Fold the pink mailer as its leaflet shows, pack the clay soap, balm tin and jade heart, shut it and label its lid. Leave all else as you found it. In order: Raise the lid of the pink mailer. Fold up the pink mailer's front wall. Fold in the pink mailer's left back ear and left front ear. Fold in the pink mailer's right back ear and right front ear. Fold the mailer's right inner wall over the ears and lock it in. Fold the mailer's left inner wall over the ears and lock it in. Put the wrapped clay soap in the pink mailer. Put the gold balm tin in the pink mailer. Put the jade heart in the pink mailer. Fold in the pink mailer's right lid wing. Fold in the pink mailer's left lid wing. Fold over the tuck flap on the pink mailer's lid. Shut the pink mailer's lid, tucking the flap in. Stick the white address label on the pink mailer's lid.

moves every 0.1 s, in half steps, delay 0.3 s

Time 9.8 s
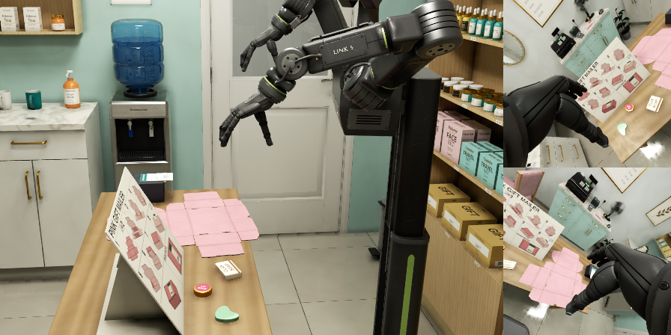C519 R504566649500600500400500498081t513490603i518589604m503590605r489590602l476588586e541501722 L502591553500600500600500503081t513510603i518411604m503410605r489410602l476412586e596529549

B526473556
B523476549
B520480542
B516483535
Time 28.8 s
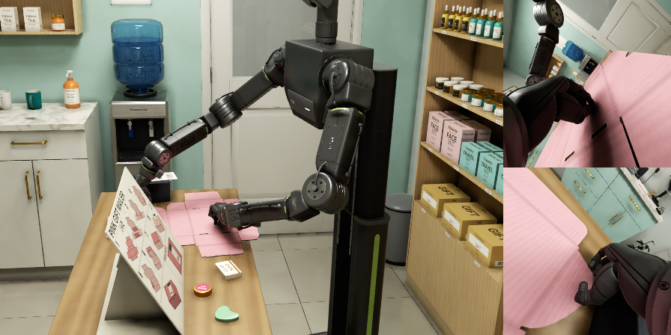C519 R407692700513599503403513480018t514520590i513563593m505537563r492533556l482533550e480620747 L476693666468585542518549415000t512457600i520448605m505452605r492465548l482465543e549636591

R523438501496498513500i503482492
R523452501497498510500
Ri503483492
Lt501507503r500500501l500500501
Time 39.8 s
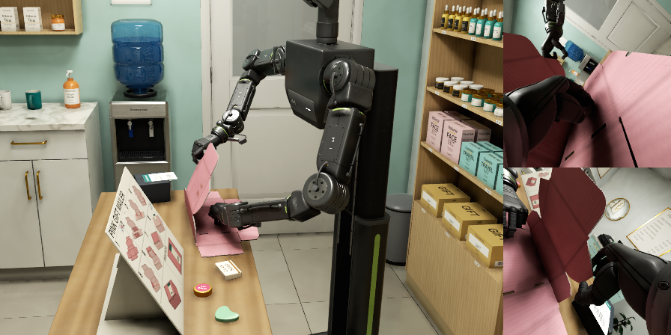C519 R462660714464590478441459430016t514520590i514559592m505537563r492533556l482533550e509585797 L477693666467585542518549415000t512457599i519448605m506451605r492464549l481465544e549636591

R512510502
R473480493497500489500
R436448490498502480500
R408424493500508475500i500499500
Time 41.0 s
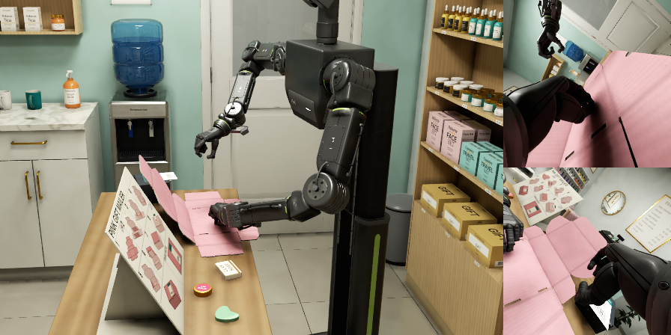C519 R465655714471592475431462438015t514520590i514558591m505537563r492533556l482533550e508581798 L477693666467585542518549415000t512457599i519448605m506451605r492464549l481465544e549636591

R587578433506536487500e560662446
R584580430509540486500e568660427
R582580428509538484500e575650413
R572580433509534486500
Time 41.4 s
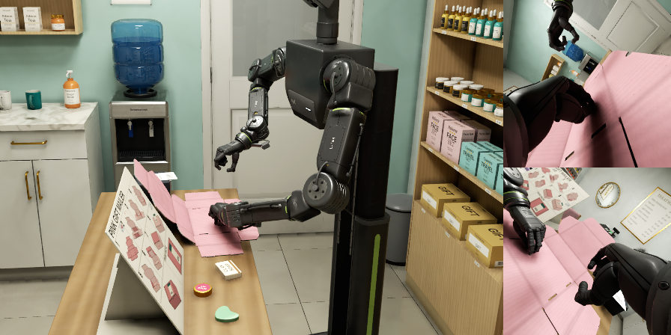C519 R482666706470593479422464449016t514520590i514559591m505537563r492533556l482533550e516604793 L477693666467585542518549415000t512457599i519448605m506451605r492464549l481465544e549636591

R561580442506528487500e580602415
R541580457505518491500e573572431
R524574470502510494500
R511554485
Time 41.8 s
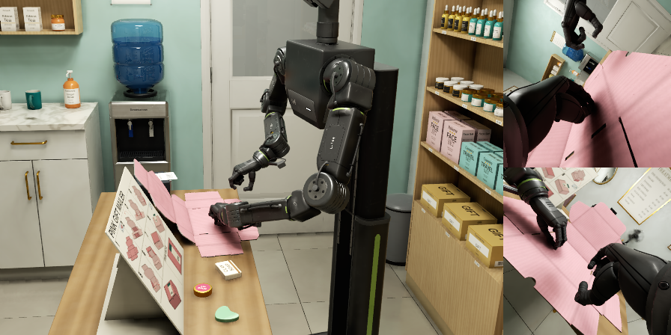C519 R496681694474596491409473467016t514520590i514559591m505537563r492533556l482533550e529626780 L477693666467585542518549415000t512457599i519448605m506451605r492464549l481465544e549636591

hold
hold
hold
hold
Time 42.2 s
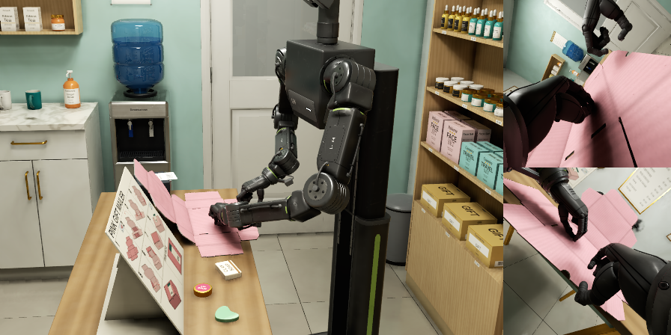C519 R500690690476597493408475471016t514520590i514559591m505537563r492533556l482533550e535632773 L477693666467585542518549415000t512457599i519448605m506451605r492464549l481465544e549636591

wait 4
R495500503
hold
hold
hold
R499512504495500515500
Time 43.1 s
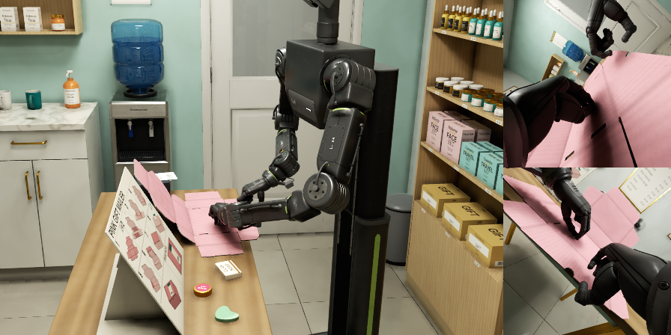C519 R500691690476597493408475471016t514520590i514559591m505537563r492533556l482533550e535632773 L477693666467585542518549415000t512457599i519448605m506451605r492464549l481465544e549636591

R500522506490500530500
R500530506487500540500
R499530504486500542500
R496526501490500532500
R490518499493500521500
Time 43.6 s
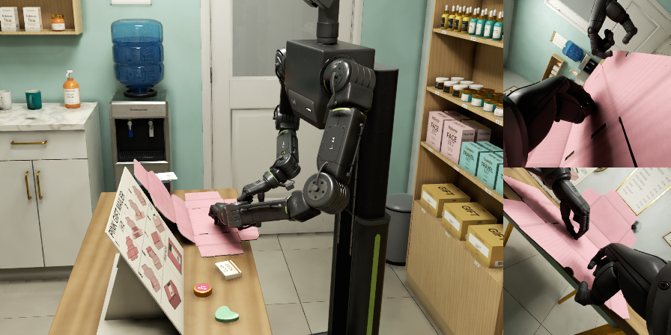C519 R499693691467594490410465472016t514520590i514559591m505537563r492533556l482533550e538632772 L477693666467585542518549415000t512457599i519448605m506451605r492464549l481465544e549636591

R480510496
R476504496
R474500496
R476496496
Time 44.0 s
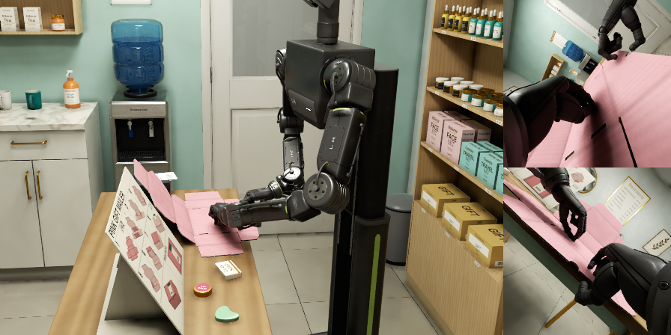C519 R498696691451586485418449475016t514520590i514559591m505537563r492533556l482533550e539634770 L477693666467585542518549415000t512457599i519448605m506451605r492464549l481465544e549636591

R480482498502500494500
R481468500504500487500
R481456500508500475500e480484523
R475452498510500468500t500501500e472484522
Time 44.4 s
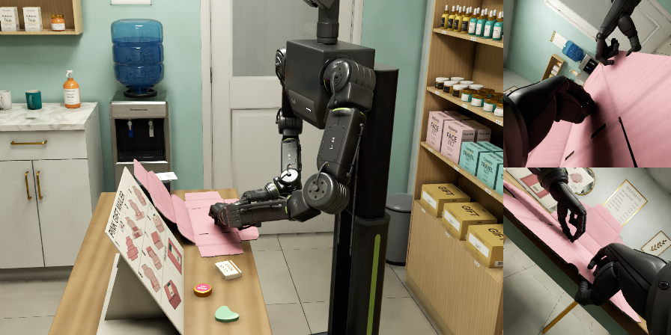C519 R495696690450585485418448475016t514520590i514559591m505537563r492533556l482533550e538634769 L477693666467585542518549415000t512457599i519448605m506451605r492464549l481465544e549636591

R468450496511500459500e462488515
R458452493512500458500e451492507
R451458490512500456500
R447466489513498460500t499504498
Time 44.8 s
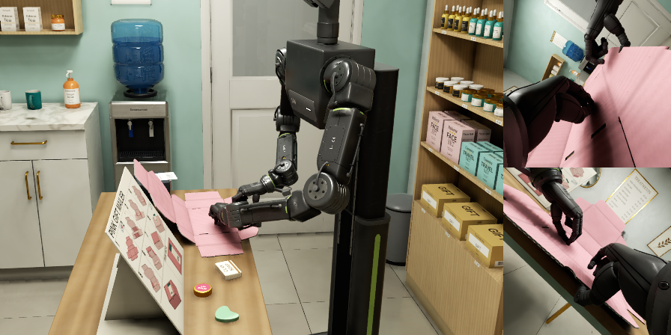C519 R492689690465593490411463473018t515518592i514559591m505537563r492533556l482533550e534632773 L477693666467585541518549415000t512457599i519448605m506451605r492464549l481465544e549636591

R457476490509498471500 L499532502
R473486493506498483500
Rt499504498
Rt499505498
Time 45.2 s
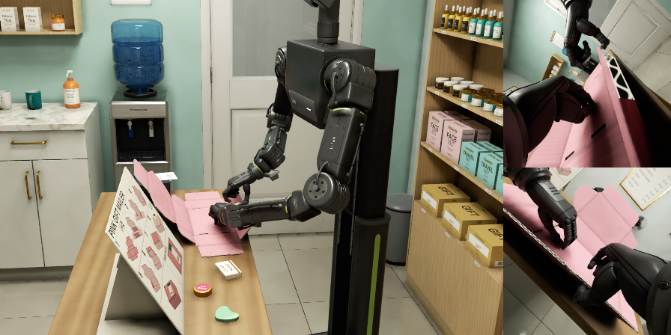C519 R487683689484599495406484471018t515518591i514559591m505537563r492533556l482533550e526632772 L477693666467585541518549415000t512457599i519448605m506451605r492464549l481465544e549636591

hold
hold
R494502498501502496500t500503499i500498500
R493502496501504492500t500501499i500495500
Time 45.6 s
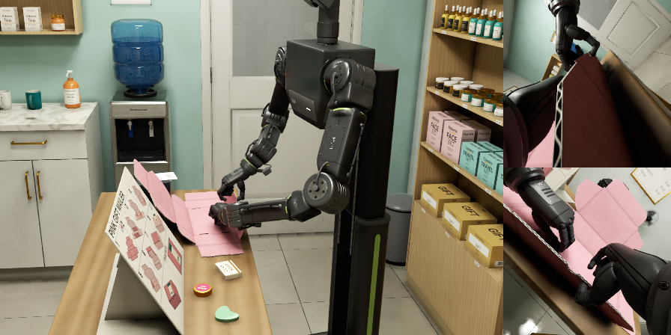C519 R485682688489599497405488470017t514519591i514559591m505537563r492533556l482533550e524632771 L477693666467585542518549415000t512457599i519448605m506451605r492464549l481465544e549636591

R489504496501504490500
R484504497504502489500t501500499i501495500
R484504497503502490500i501495500
R486506498503500490500t501501500i501495500
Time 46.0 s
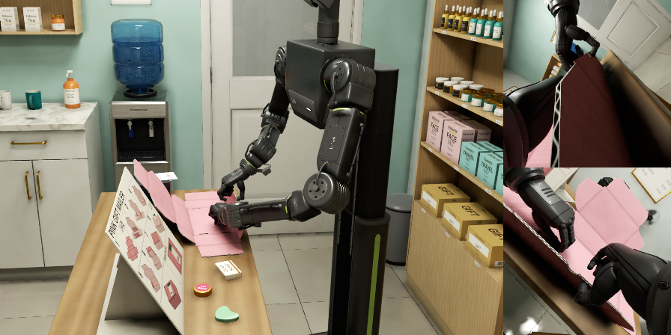C519 R485682688491600497405491471015t513518591i514556591m505537563r492533556l482533550e524633770 L477693666467585542518549415000t512457599i519448605m506451605r492464549l481465544e549636591

R488506498503500490500t500501500i500495500
R488504498503500490500i500495500
R488502498503500490500i500495500
R488504498503502490500i501495500
